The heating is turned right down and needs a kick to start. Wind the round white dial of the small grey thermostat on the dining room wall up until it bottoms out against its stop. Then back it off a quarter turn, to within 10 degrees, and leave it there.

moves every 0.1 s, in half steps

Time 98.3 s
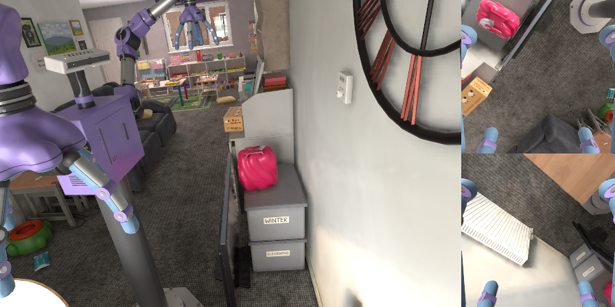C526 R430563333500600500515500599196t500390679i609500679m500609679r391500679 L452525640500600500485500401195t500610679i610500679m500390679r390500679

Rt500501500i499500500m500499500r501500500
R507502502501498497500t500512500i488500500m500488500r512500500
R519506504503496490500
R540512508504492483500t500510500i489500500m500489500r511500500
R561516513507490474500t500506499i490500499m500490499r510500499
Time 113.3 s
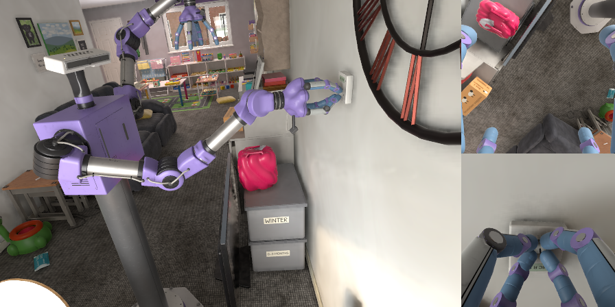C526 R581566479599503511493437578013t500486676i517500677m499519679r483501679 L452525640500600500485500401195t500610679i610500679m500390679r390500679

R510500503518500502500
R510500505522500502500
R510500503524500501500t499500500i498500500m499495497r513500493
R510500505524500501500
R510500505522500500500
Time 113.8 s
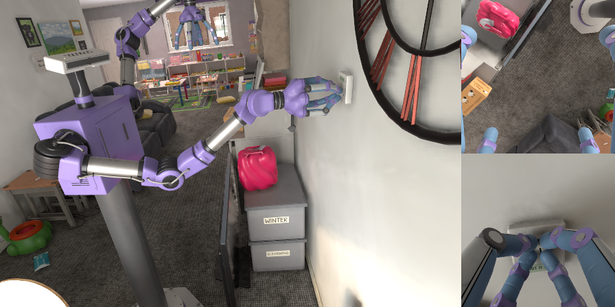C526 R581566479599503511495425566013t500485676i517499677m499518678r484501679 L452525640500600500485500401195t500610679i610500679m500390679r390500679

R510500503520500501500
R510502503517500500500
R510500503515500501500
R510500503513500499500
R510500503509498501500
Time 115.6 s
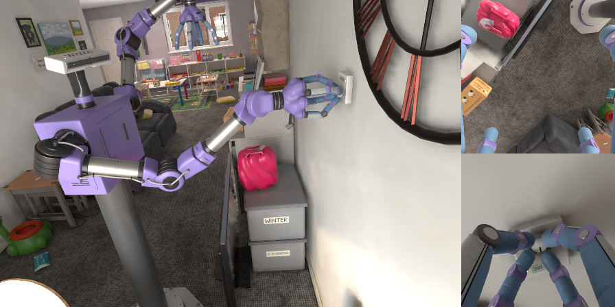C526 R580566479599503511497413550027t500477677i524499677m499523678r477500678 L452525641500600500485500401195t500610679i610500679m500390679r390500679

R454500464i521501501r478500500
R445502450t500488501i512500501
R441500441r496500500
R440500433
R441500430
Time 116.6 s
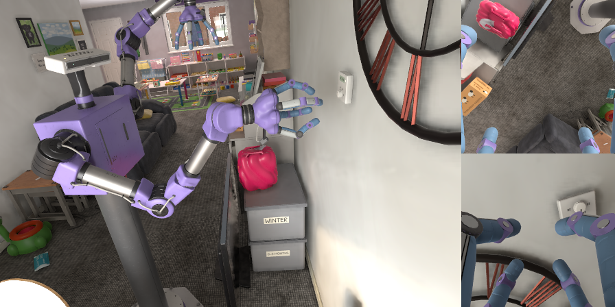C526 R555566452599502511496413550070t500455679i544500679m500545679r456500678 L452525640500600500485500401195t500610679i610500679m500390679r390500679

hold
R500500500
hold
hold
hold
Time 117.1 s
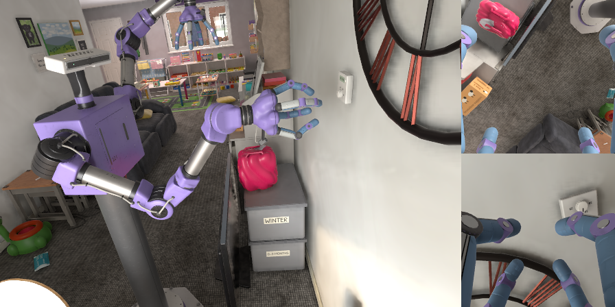C526 R554566451599502511496413550070t500455679i544500679m500545679r456500678 L452525640500600500485500401195t500610679i610500679m500390679r390500679

hold
hold
hold
hold
hold
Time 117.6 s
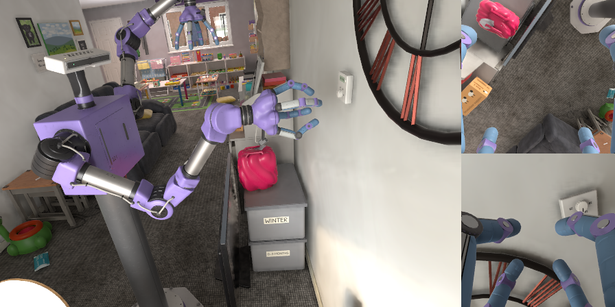C526 R554566451599502511496413550070t500455679i544500679m500545679r456500678 L452525640500600500485500401195t500610679i610500679m500390679r390500679

done
